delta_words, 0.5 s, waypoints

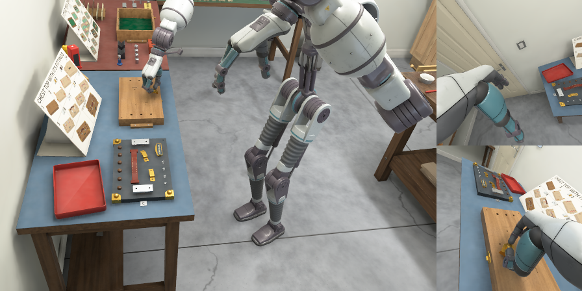R -215 1032 1611, 0 100 0, -48 0 -88, 3, tips 24 40 134, 27 72 136, 9 54 87. L 112 490 859, 0 100 0, 86 0 51, 119, tips 21 14 152, 30 -130 154, 6 -130 154. Base. Camera 1906, 6 64 77, 99 -10 0

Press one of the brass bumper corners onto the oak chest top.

R up 10 tipleft 1 close 3t501507497i501493497m500500494 L up 1 away 1 B500500500
